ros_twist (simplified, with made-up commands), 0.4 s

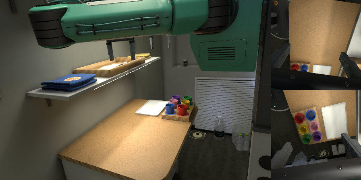R 466 -311 505, 0 0 -100, 100 1 0, 108. L 459 132 503, 0 0 -100, 100 0 0, 108. Base. Camera -31 801 601, 52 -80 -30, -85 -52 -10

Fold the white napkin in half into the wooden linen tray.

finished: true
